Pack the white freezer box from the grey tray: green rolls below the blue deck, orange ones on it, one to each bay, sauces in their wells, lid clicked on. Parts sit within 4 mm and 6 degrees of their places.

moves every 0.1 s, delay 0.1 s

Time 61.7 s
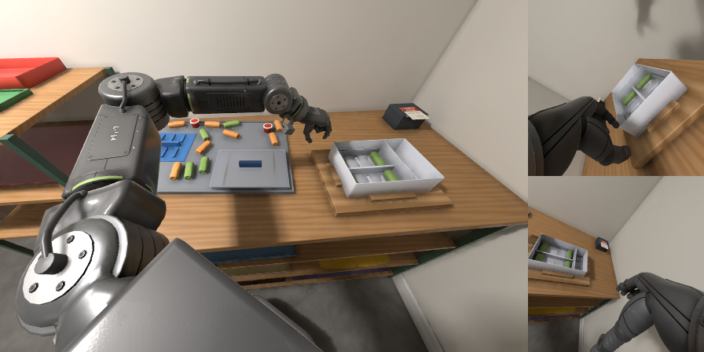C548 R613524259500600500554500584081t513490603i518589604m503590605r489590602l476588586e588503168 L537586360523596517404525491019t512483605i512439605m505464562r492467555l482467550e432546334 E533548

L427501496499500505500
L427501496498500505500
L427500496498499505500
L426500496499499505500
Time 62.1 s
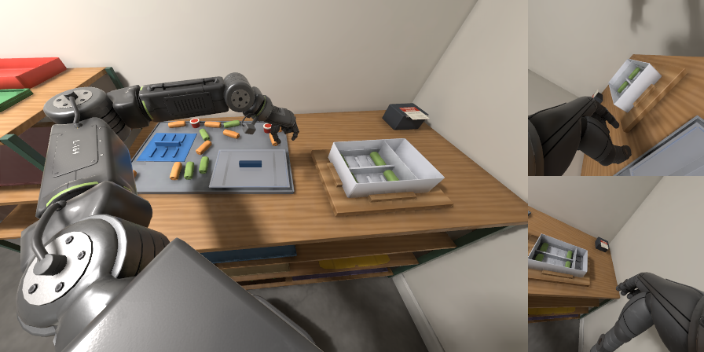C548 R613524259500600500554500584081t513490603i518589604m503590605r489590602l476588586e589503168 L513586359518597517403520489019t512483605i512439605m505464562r492467555l482467550e413550324 E533548

L426500496499499505500
L427500496499499505500
L427500496498499506500
L427500496499499506500e472515458
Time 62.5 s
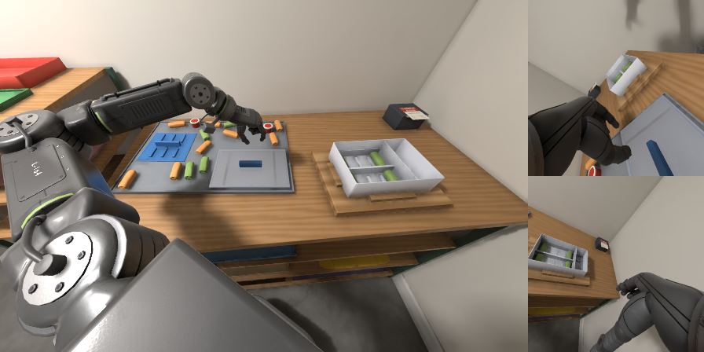C548 R613524259500600500554500584081t513490603i518589604m503590605r489590602l476588586e589503168 L489586358513598516402515488019t512483605i512439605m505464562r492467555l482467550e398554311 E533548

L427501496499499505500e475517458
L427505496499499505500e478518459
L428510496498500505500e482515462
L429517496498500505500e486514465
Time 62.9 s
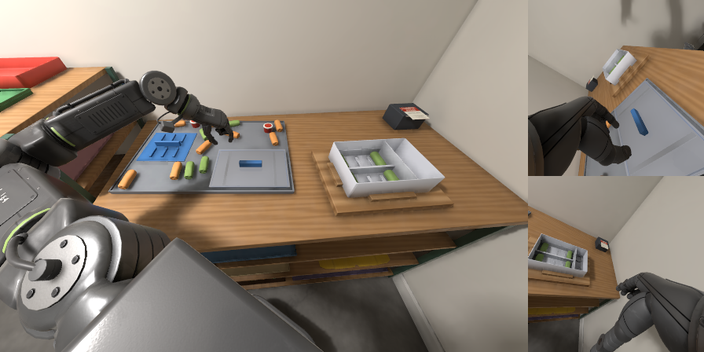C548 R613524259500600500554500584081t513490603i518589604m503590605r489590602l476588586e589503168 L465586357507598516401510486019t512483605i512439605m505464562r492467555l482467550e389559296 E533548

L432523496499499505500e488510466
L441532497499499505500e490504470
L453540497499499505500e493499478
L469539498499499505500e496498487
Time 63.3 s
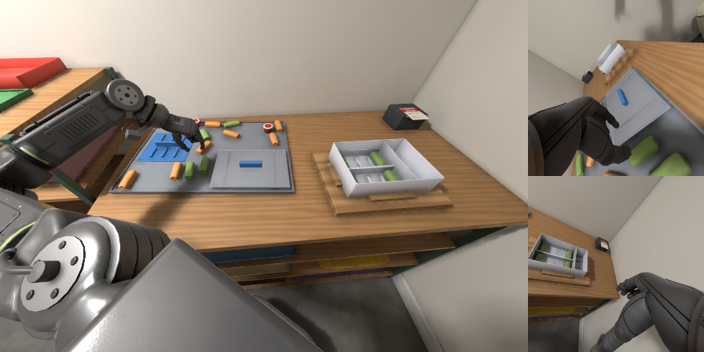C548 R613525259500600500554500584081t513490603i518589604m503590605r489590602l476588586e589503168 L442593356503599515401505485019t512483604i512439605m505464562r492467555l482467550e385563285 E533548

L483533498
L494521499
L498511499
hold
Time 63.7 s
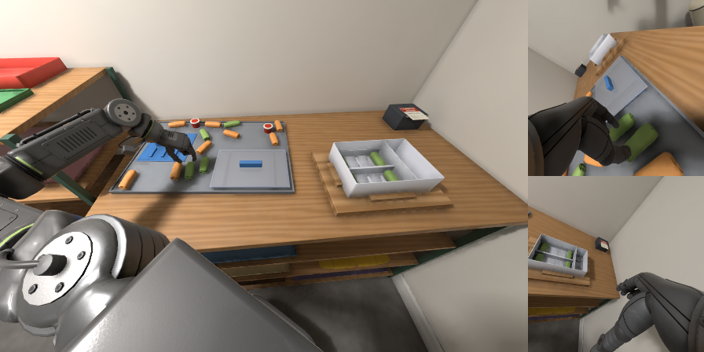C548 R613524259500600500554500584081t513490603i518589604m503590605r489590602l476588586e589503168 L434605356499599514401501485019t512483605i512439605m505464562r492467555l482467550e383563281 E533548

hold
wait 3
L501499499
L502500499
hold
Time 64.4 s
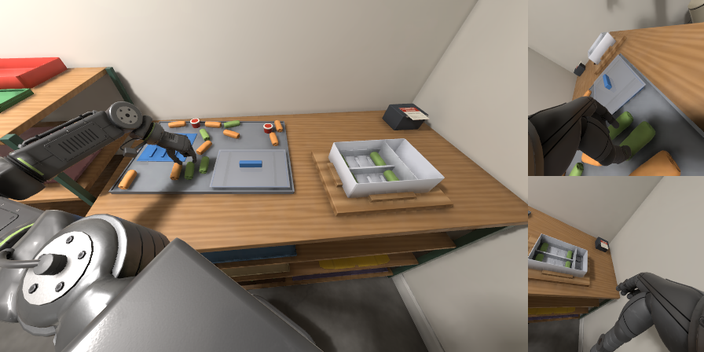C548 R613524259500600500554500584081t513490603i518589604m503590605r489590602l476588586e589503168 L434606356498599514401501484019t512483605i512439605m505464562r492467555l482467550e383563281 E533548

hold
hold
L498507497500501501500t500501500i500499500
L497514496
L497520496i500499500
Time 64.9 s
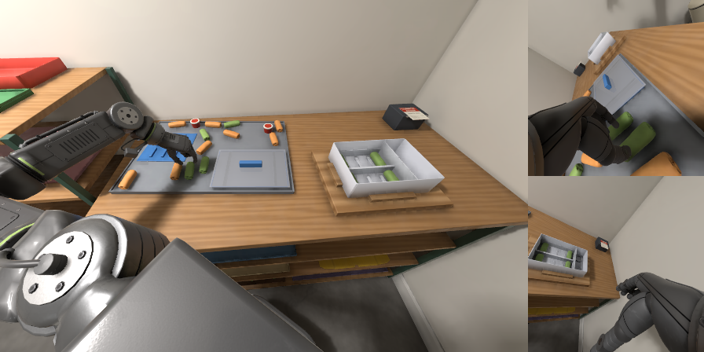C548 R613524259500600500554500584081t513490603i518589604m503590605r489590602l476588586e589503168 L435607356498599514401500485019t512483604i512438605m505464562r492467555l482467550e383563281 E533548

L498520497
L499515498
hold
hold
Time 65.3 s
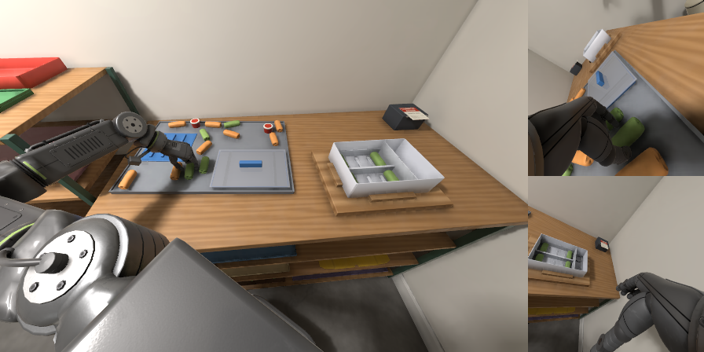C548 R613524259500600500554500584081t513490603i518589604m503590605r489590602l476588586e589503168 L434613355498599514401500485020t512484604i513437606m505464562r492467555l482467550e383563281 E533548

hold
hold
Lt500494500i500506500
Lt500488500i500512500
Lt500496499i500504499
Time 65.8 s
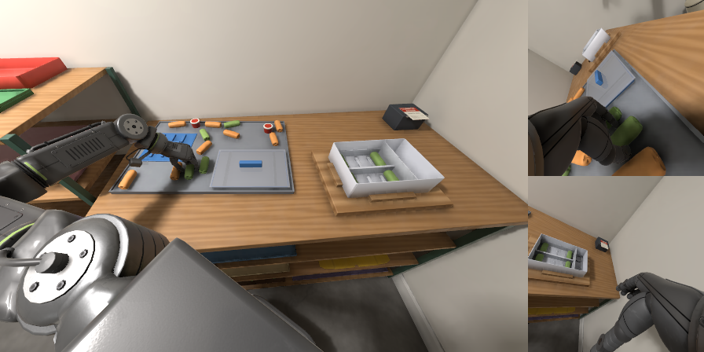C548 R613524259500600500554500584081t513490603i518589604m503590605r489590602l476588586e589503168 L434614355498599514401500485016t512481605i513441606m505464562r492467555l482467550e383563281 E533548

Lt501493498i501507498m500500498r500499499l500500499
Lt501488496i502512496m500500497r500500497l500500498
Lt501488497l501500498
L500492499m500500497r500500498l501500498
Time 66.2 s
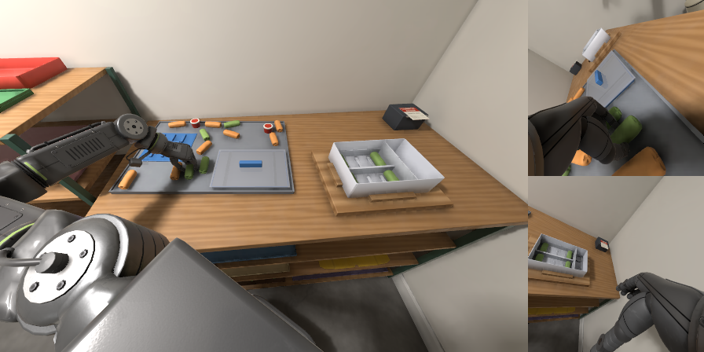C548 R613524259500600500554500584081t513490603i518589604m503590605r489590602l476588586e589503168 L434614355498599514401500485013t512478604i513443605m505464560r492466553l482467548e383563281 E533548

L501479499r500500498l501500498
L509466500m500500497r500500498l500500498
L521456500500501500500r499500498l500500498e503498511
L536453501
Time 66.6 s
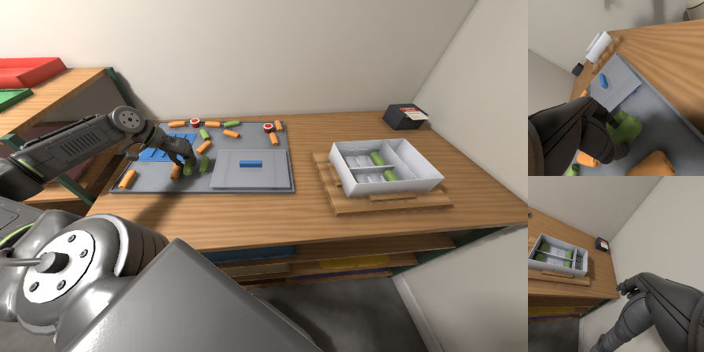C548 R613524259500600500554500584081t513490603i518589604m503590605r489590602l476588586e589503168 L435607355498599514401500485013t512479604i513443605m505463557r492466551l483467546e383562281 E533548

L548456501m500500498r500500498l500499498
L557463501500501500500
L562468501
L564473501m500499498r500499499l500499499
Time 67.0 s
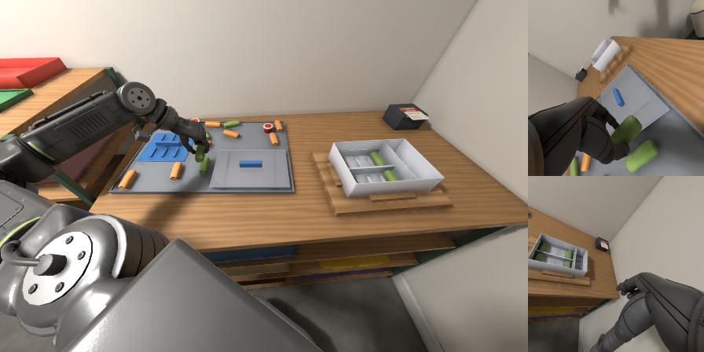C548 R613525259500600500554500584081t513490603i518589604m503590605r489590602l476588586e589503168 L451593356497599514401499486013t512479604i513443605m505463555r492466549l482466544e386560289 E533548

L566478501500501499500
L567484501
L568489501
L569494501501501499500r499499499l500499499
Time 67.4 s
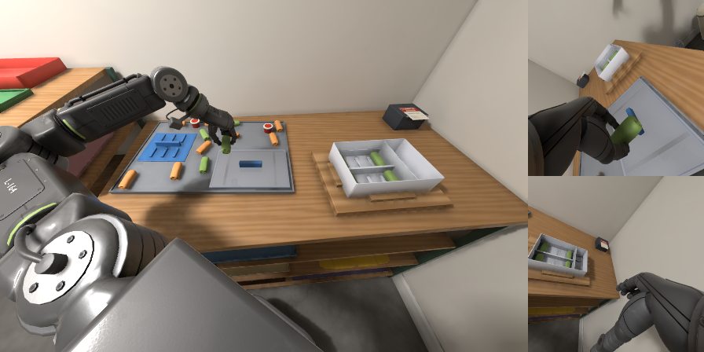C548 R613525259500600500554500584081t513490603i518589604m503590605r489590602l476588586e589503168 L473586357497599513401499487013t512479604i513443605m505462553r492466548l482466543e393556303 E533548

L570496501
L570498502501501499500e544486542
L569499502500501499500
L569499502
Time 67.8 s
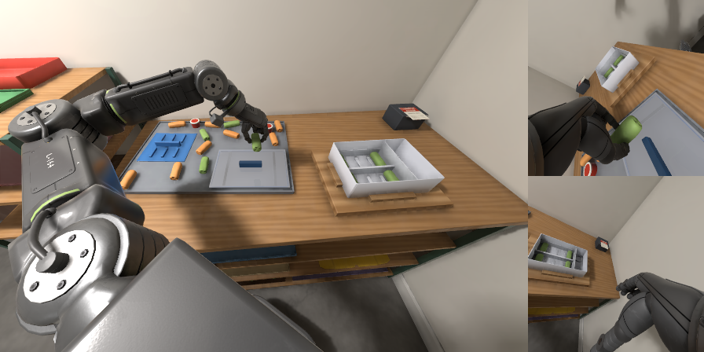C548 R613525259500600500554500584081t513490603i518589604m503590605r489590602l476588586e589503168 L496585358498599513401499488013t512479604i513443605m505462553r491465547l482465542e405552318 E533548

L569499501
L569500501501501499500
L569500502
L569500502501501499500e563490522
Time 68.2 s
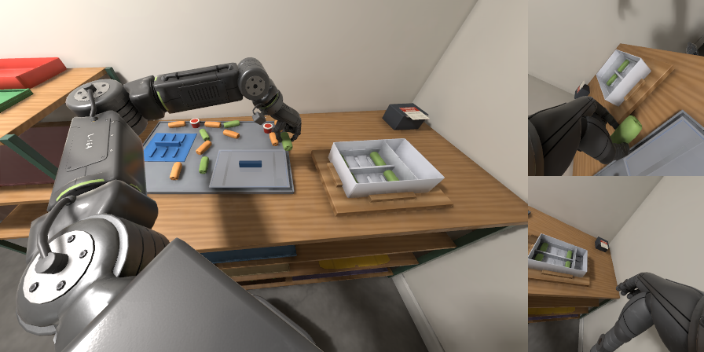C548 R613524259500600500554500584081t513490603i518589604m503590605r489590602l476588586e588503168 L519585358498599513401499489013t512479604i513443605m505462553r491465547l482465542e423548330 E533548

L569500502e564489517
L569499502
L569499502501501499500
L569499502
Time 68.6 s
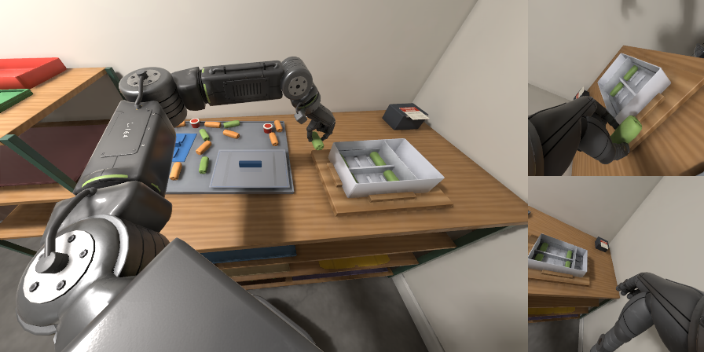C548 R612525259500600500554500584081t513490603i518589604m503590605r489590602l476588586e588503168 L542585359498599513400499490013t512479604i513443605m505462553r491465547l482465542e444544336 E533548

L569500503
L568501503501501499500
L566503503
L554509502
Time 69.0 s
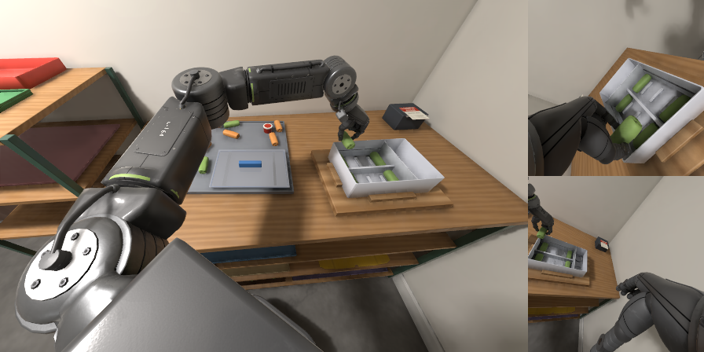C548 R612525259500600500554500584081t513490603i518589604m503590605r489590602l476588586e588503168 L565585360498599513400499492013t512479604i513443605m505462553r491465547l482465542e467545337 E533548

L536516501e542509490
L518517501e522508494
L506512501501501499500e508505497
hold
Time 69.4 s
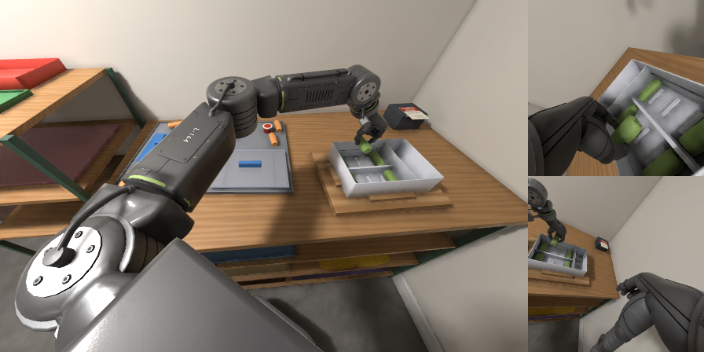C548 R612525259500600500554500584081t513490603i518589604m503590605r489590602l476588586e588503168 L577590360499599513400500492013t512479604i513443605m505462553r491465547l482465542e483547333 E533548

hold
L498500501501500500500
hold
hold
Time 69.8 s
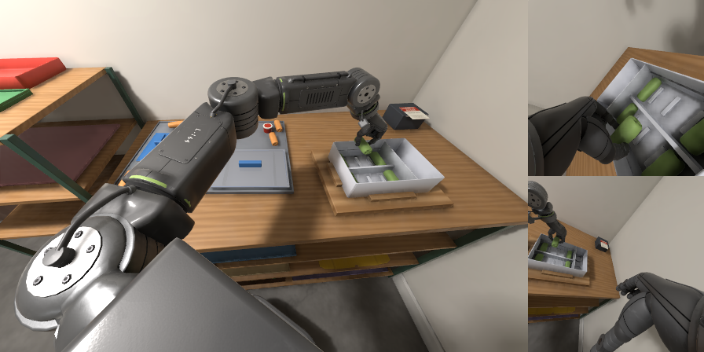C548 R612524259500600500554500584081t513490603i518589604m503590605r489590602l476588586e588503168 L578590361499599514400500493013t512479604i513443605m505462553r491465547l482465542e484548333 E533548

hold
hold
L498499500
L497499500
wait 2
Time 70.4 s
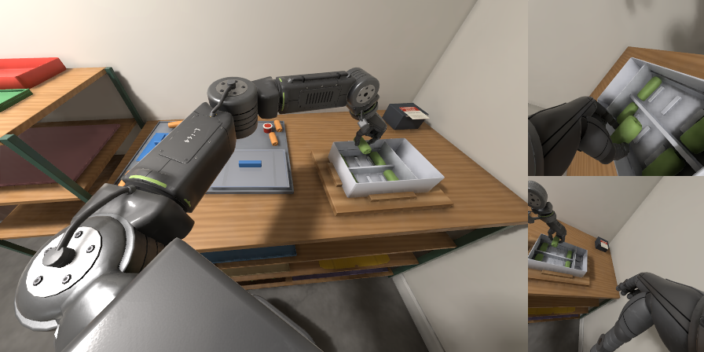C548 R612524259500600500554500584081t513490603i518589604m503590605r489590602l476588586e588503168 L577590361499599514400500493013t512479604i513443605m505462553r491465547l482465542e483548333 E533548

hold
hold
L499507499500501500500
L500516499
L500527499
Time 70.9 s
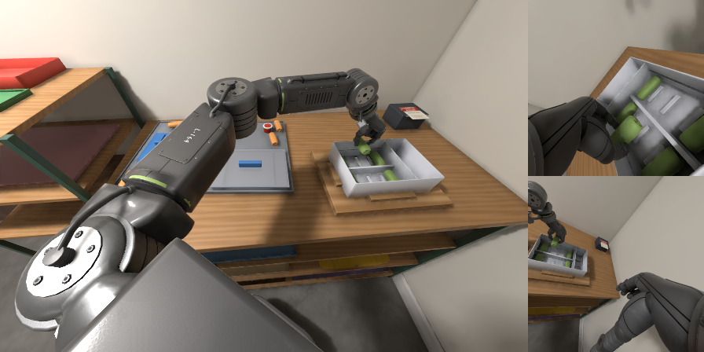C548 R612524259500600500554500584081t513490603i518589604m503590605r489590602l476588586e588503168 L577592361499599514400500493013t512479604i513443605m505462553r491465547l482465542e483548333 E533548

L500534499500501500500
L499536499
L498534499
L498527500
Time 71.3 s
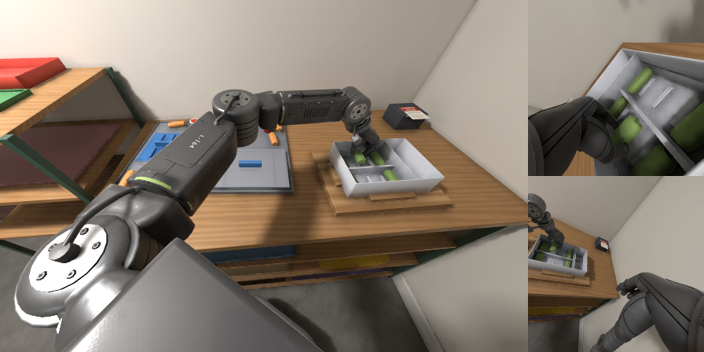C548 R612524259500600500554500584081t513490603i518589604m503590605r489590602l476588586e588503168 L578602361499599514400500494013t512479604i513443605m505462553r491465547l482465542e484553333 E533548

L498518500
hold
hold
L499500499
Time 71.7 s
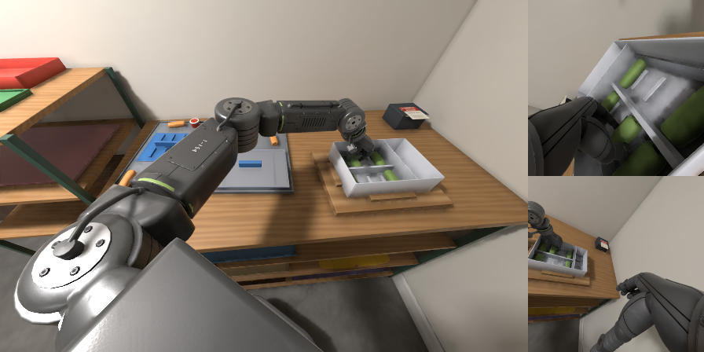C548 R612524259500600500554500584081t513490603i518589604m503590605r489590602l476588586e588503168 L578609361499599514400500494013t512479604i513443605m505462553r491465547l482465542e484557333 E533548

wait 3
Lt500491498i501509498r500499500
Lt500497500i500503500
Lt500501500i500499500r500501500
Lt500501500i500499500r500501500
Lt500502500i500498500
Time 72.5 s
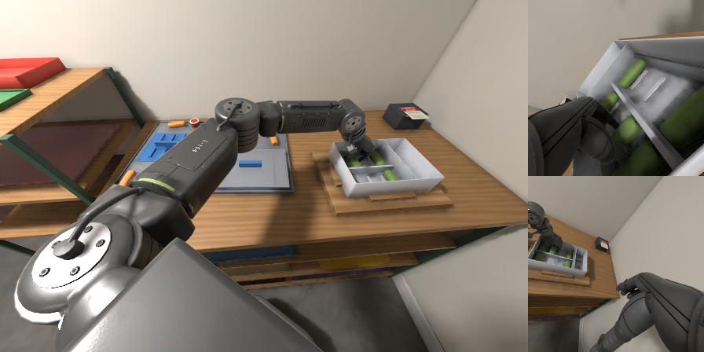C548 R612524259500600500554500584081t513490603i518589604m503590605r489590602l476588586e588503168 L578609361499599514400500494016t512480604i512441605m505462553r491465547l482465542e484558333 E533548

hold
hold
Lt500501500m500501503r500500502l500501501
Li500499500m500500505r500501503l500502504
Lm500500505r500501506l500501503
